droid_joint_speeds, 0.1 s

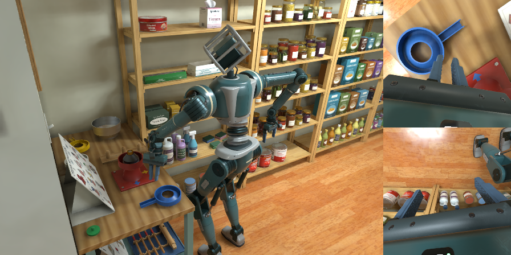R joints 73 129 -147 124 43 -29 17, -4 -449 756, -1 0 -100, 0 100 0, 110. L joints 64 140 -111 133 58 -58 -56, 33 544 889, -16 28 -95, 88 47 -1, 19. Torso joints 419. Base. Camera -937 1218 1751, 65 -62 -45, -69 -72 0

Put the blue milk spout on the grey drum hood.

[0.00, -0.01, 0.00, -0.01, 0.01, 0.00, 0.00, 0.00, 0.09, -0.14, -0.28, -0.09, -0.28, 0.05, 0.30, 0.82, 0.000, 0.000, 0.000, 0.00]
